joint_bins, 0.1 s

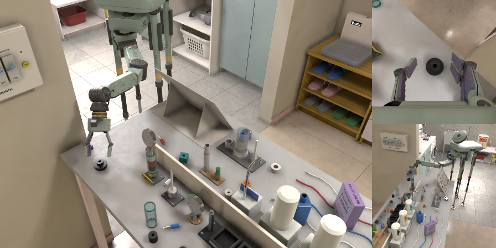R joints -38 95 78 48 109 66 -24, 1034 201 965, 62 14 -78, 22 -97 0, 78. Torso joints 620. Base. Camera 1903 822 1944, -74 -20 -64, -26 97 -1

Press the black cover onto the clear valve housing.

128 128 128 128 128 128 128 165 128 128 128 128
